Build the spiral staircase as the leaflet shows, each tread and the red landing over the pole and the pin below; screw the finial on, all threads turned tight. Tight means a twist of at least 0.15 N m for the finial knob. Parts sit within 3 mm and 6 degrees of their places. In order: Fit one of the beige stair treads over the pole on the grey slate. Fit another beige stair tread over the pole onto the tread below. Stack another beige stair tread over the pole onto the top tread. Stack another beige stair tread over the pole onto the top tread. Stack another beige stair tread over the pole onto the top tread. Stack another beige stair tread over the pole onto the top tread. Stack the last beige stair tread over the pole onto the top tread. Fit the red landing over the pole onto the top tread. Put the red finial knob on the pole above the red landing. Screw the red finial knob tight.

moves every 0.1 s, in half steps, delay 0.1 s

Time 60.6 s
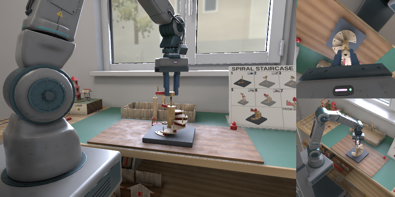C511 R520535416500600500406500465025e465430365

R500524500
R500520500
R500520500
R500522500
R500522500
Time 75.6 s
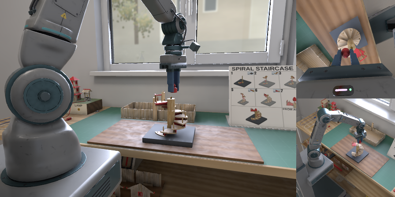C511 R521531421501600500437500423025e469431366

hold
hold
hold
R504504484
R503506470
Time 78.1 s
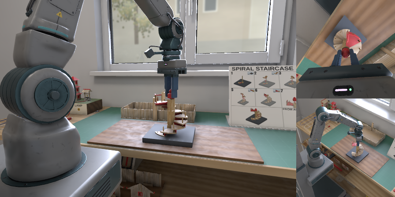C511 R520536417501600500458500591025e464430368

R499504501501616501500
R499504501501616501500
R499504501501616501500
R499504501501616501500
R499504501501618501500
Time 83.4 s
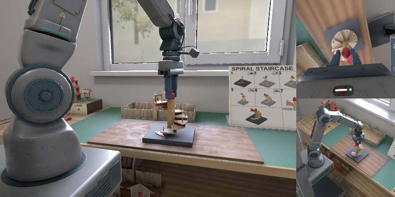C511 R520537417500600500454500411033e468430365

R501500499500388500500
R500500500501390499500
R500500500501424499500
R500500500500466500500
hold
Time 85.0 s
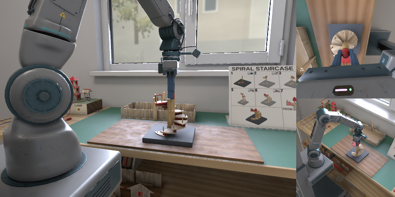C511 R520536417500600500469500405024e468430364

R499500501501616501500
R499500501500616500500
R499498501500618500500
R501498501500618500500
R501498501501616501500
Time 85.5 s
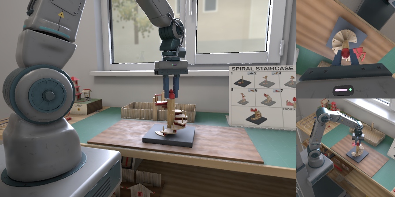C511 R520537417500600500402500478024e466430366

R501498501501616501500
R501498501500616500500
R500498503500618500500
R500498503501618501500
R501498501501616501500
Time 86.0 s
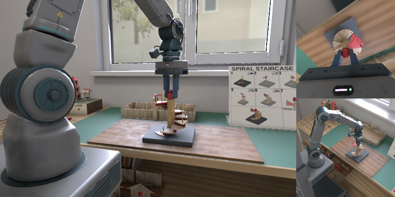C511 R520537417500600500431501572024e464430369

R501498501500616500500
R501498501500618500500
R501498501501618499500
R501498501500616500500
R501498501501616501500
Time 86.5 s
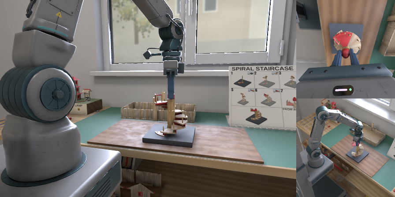C511 R520537417500600499527500596024e462430371

R501498501501616499500
R501498501501618499500
R500498500500618500500
R500498500500616500500
R500498500500614500500e493500505
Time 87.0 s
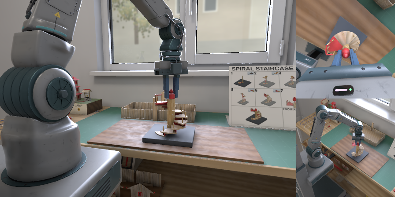C511 R520537417500600500597500526024e460431374

R500498500500580500500
R500498500500536500500
hold
hold
hold
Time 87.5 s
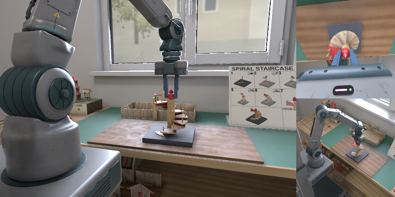C511 R520537417500600500596500471024e459431375

hold
hold
R499496501
hold
hold
R500496500500500500510
R500496500500500500509
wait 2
R500500500500484500500
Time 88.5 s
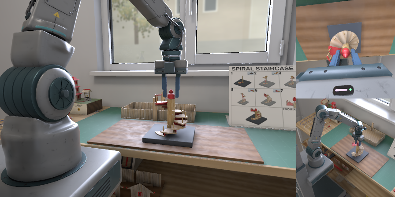C511 R520536417500600500596500471033e458431375

R500500500500442500500
R500500500500404500500
R501500499500386500500
R500500500500384500500
R500500500500384500500
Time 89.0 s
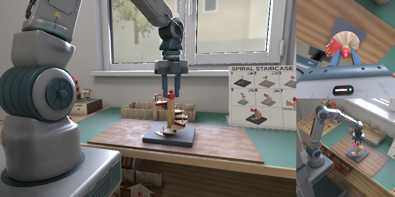C511 R520536417500600500593500536033e460431373

R500500500500384500500
R500500500500384500500
R500500500500386500500
R500500500500386500500
R500500500500384500500
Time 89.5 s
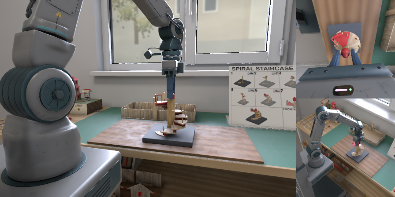C511 R520536417500600500518500598033e462430370

R499500499500384500500
R500500500500384500500
R500500500500384500500
R500500500500384500500
R500500500500384500500
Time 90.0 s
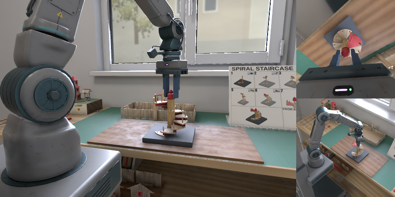C511 R520536417500600500425500566033e464430368

R500498500500386500500
R500500500500386500500
R500500500500384500500
R500500500501384499500
R500500500501384499500
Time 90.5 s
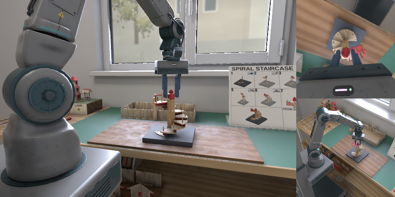C511 R520536417500600500404500471033e466430366

R499500499500384500500
R501500499499384499500
R503500500500386500500
R500498500501386499500
R500500500501384499500
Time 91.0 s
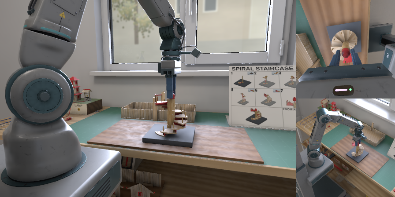C511 R520536417500600500475500403033e468430364

R499500499500400500500
R500500500500444500500
R500500500500482500500
hold
R500500500500500500467
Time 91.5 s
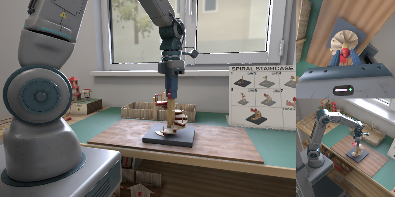C511 R520536417500600500530500405033e469430363

hold
hold
hold
R500500500500518500500
R500500500500560500500
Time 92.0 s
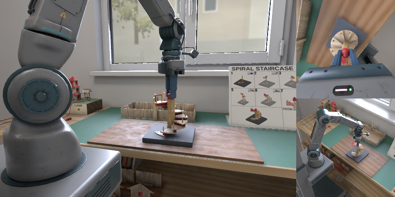C511 R520536417500600500530500405025e469430363

R500500500500596500500
R500500500500614500500
R500500500500616500500
R500500500500616500500
R500500500500616500500
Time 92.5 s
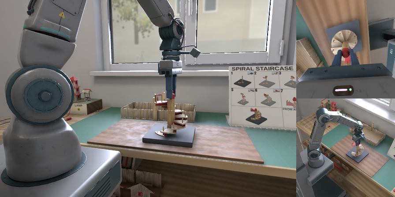C511 R520536417500600500446500416025e468430364

R500500500500618500500
R500498500500618500500
R500498500501618501500
R500498500501616501500
R500498500500616500500
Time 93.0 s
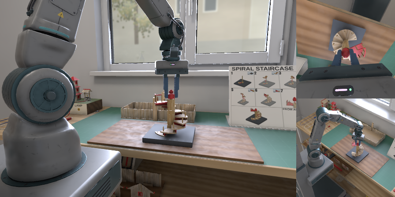C511 R520536417500600500400500504025e466430367

R500498500500616500500
R500498500500618500500
R500498500501618501500
R500498500501616501500
R500498500501616501500
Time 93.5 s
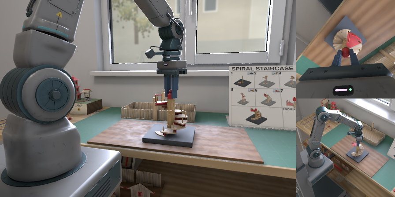C511 R520536417500600500452500588025e463430369

R500498500501616501500
R499498501500616500500
R499498501500618500500
R499498501500618500500
R500498500501616501500
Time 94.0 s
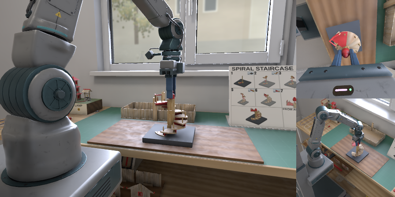C511 R520536417500600500551500586025e461430371

R500498500501616501500
R500498500500616500500
R500498500500616500500
R500498500500618500500
R499498501500600500500
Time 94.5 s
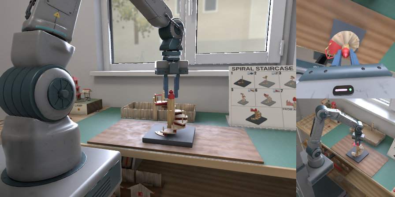C511 R520536417500600500600500501025e459431374

R499498501500558500500
hold
hold
R500498500500498500510
R500498500500498500509
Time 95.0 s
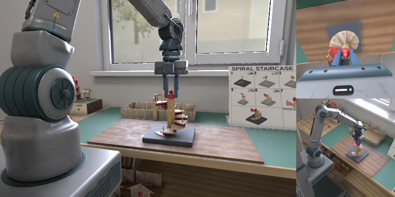C511 R520536417500600500594500465030e458431376

R500498500500496500500
R500500500500464500500
R500500500500420500500
R500500500500390500500
R500500500500384500500
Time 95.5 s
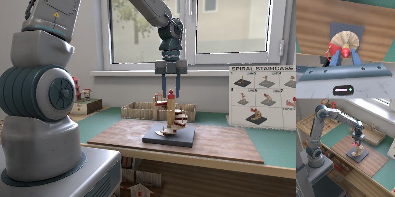C511 R520536417500600500600500501034e458431375

R500500500500384500500
R500500500500384500500
R500500500500382500500
R500500500500382500500
R500500500500384500500
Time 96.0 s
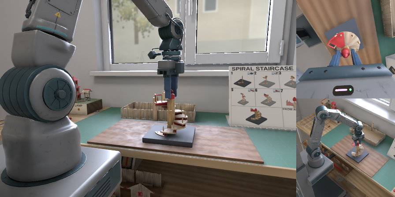C511 R520536417500600500550500587034e461430372

R500500500500384500500
R500500500500384500500
R500500500500384500500
R500500500499384499500
R500500500499384499500
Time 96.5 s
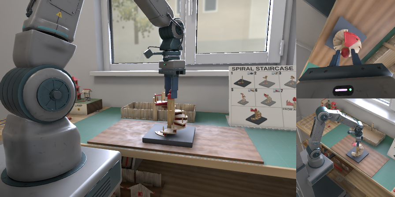C511 R520536417500600500452500588034e463430369

R500500500500384500500
R501498499500382500500
R501498499500382500500
R500500500500384500500
R500502500500384500500
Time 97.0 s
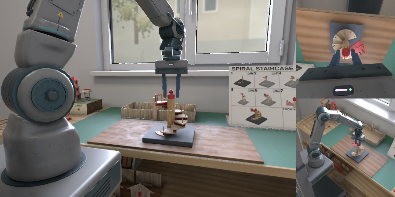C511 R520536417500600500400500503034e465430367

R500500500500384500500
R499500499500384500500
R500500500501384499500
R500500500501384499500
R500498500500382500500
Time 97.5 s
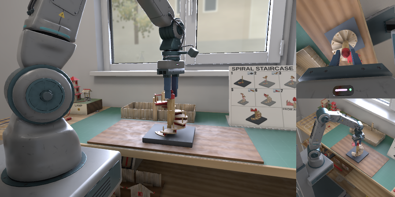C511 R520536417500600500446500416034e467430365

R500500500500382500500
R500500500500386500500
R500500500500422500500
R500500500500464500500
hold
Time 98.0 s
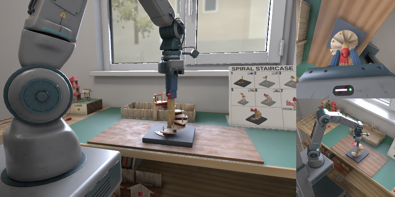C511 R520536417500600500529500404034e469430363

R500500500500500500467
hold
hold
hold
R500500500500504500500
R500500500500538500500
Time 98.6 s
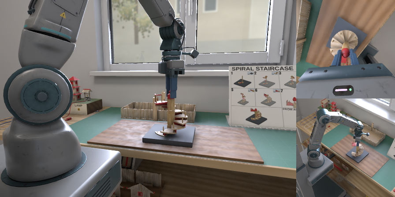C511 R520536417500600500530500405025e469430363

R500500500500582500500
R500500500500608500500
R500500500500616500500
R499500501500616500500
R499498501500616500500
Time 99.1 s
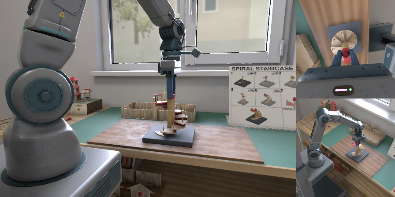C511 R520536417500600500454500411025e468430365

R499498501500616500500
R499498501500618500500
R500498500500618500500
R500498500500616500500
R500498500500616500500
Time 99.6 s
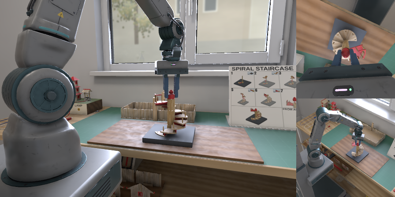C511 R520536417500600500400500494025e465430367

R500498500501616501500
R501498501501618501500
R501498501500618500500
R501498501500616500500
R501498501501616501500
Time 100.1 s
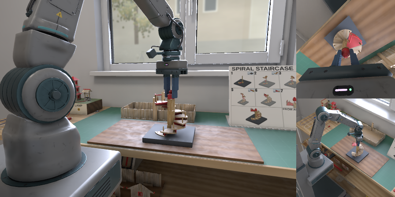C511 R520536417500600500444500583025e463430369

R501498501501618501500e497500503
R501498501500618500500
R500498500500616500500
R500498500500616500500
R500498500500618500500
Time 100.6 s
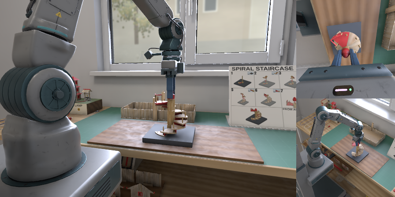C511 R520536417500600500542500591025e462430371

R500498500500618500500
R500498500500616500500
R500498500500616500500
R500498500500616500500
R500498500500614500500
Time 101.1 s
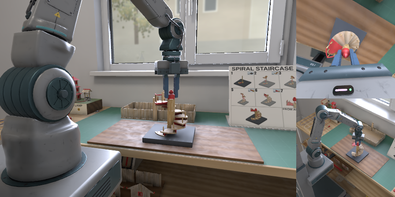C511 R520536417500600500599500511025e460431373

R500498500500580500500
R500498500500536500500
hold
hold
hold
hold
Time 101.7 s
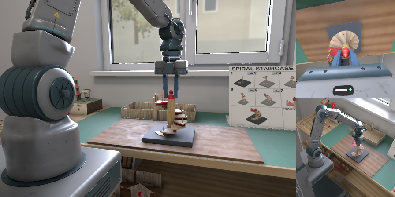C511 R520536417500600500594500465025e458431375

R500498500500500500510
R500498500500500500508
hold
hold
R500500500500498500500
R500500500500464500500
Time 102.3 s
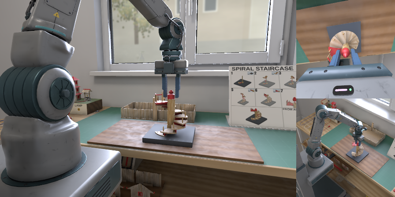C511 R520536417500600500594500465033e458431375

R500500500500418500500
R500500500500390500500
R500500500500384500500
R500500500500384500500
R500500500500384500500
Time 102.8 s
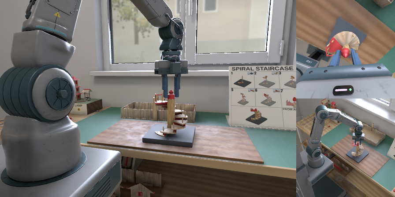C511 R520536417500600500591500541033e460431373

R499500499500384500500
R499500499500382500500
R500500500500382500500
R501500501500384500500
R500498500500384500500
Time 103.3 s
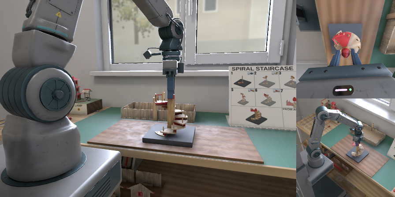C511 R520536417500600500511500599033e462430370

R500498500500384500500
R500500500500382500500
R500500500500382500500
R500500500500384500500
R500500500500384500500
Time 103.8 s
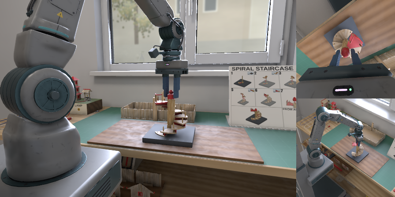C511 R520536417500600500420500561033e464430368

R500500500500384500500
R500500500500384500500
R500500500501384499500
R500500500501382499500
R501500499500382500500
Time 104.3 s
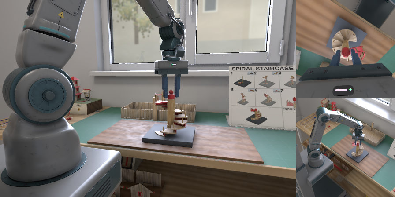C511 R520536417500600500407500463033e466430366

R501500499499384499500
R500500500500384500500
R499500499500384500500
R500500500501384499500
R500500500501386499500
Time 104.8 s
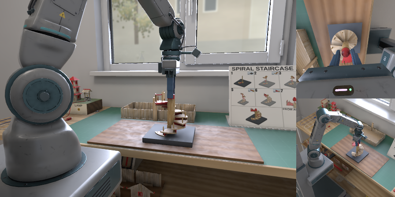C511 R520536417500600500484500401033e468430364

R500498500500420500500
R500498500500464500500
hold
R500500500500500500467
hold
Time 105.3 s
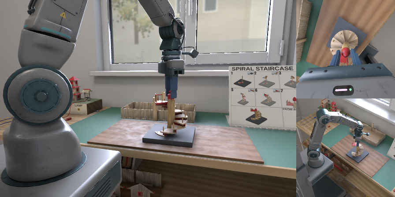C511 R520536417500600500530500405033e469430363

hold
hold
R500500500500504500500
R500500500500536500500
R500500500500578500500
R500500500500606500500
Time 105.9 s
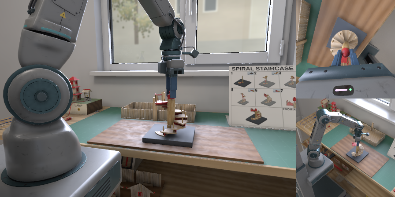C511 R520536417500600500521500402025e469430363

R500500500500614500500
R500500500500614500500
R500500500500614500500
R500500500500614500500
R500500500500614500500
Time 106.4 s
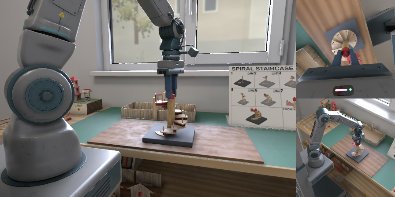C511 R520536417500600500431500427025e467430365

R500500500501612501500
R500500500501612501500
R500500500500614500500
R500500500499614501500
R500500500500614500500
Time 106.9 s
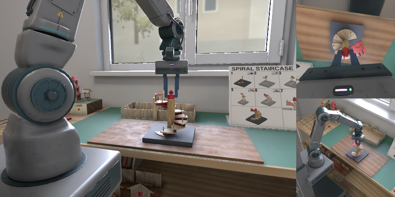C511 R520536417500600500402500519025e465430367

R500500500500614500500
R500500500501614501500
R500500500501614501500
R500500500501614501500
R500500500501614501500
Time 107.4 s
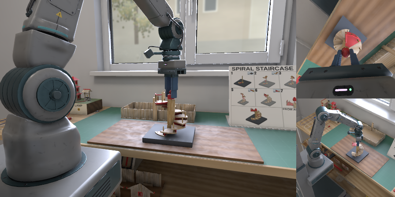C511 R520536417500600500463500593025e463430369

R500500500501614501500
R500500500500614500500
R500500500500614500500
R500500500500612500500
R500500500500604500500
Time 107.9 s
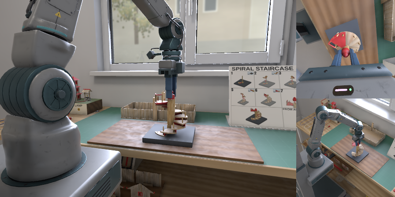C511 R520536417500600500559500581025e461431372

R500500500500592500500e497500503
R500500500500574500500
R500500500500556500500
R500500500500532500500
R500500500500514500500
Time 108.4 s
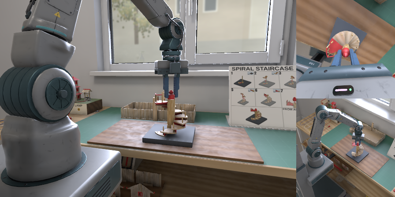C511 R520536417500600500598500520025e460431373

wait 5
R500502500
hold
hold
R500502500500522500500
R500502500500544500500
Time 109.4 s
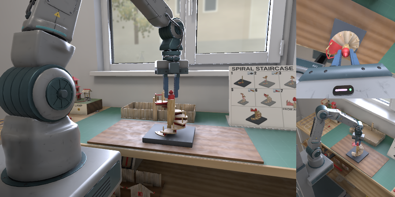C511 R520536417500600500599500515025e460431373

R500502500500556500500
R500502500500558500500
R500502500500558500500
R500500500500554500500
R500500500500536500500
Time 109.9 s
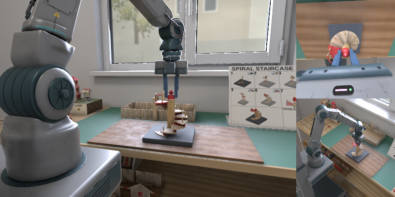C511 R520536417500600500596500471024e459431375

hold
hold
hold
R500500500500502500532
hold
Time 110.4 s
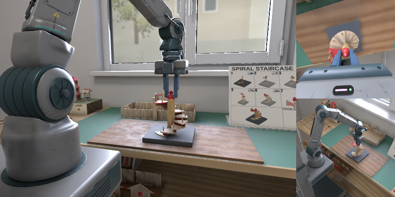C511 R520536417500600500590500457024e458431375

hold
hold
R500492500
R500478500500498500500
R499454499
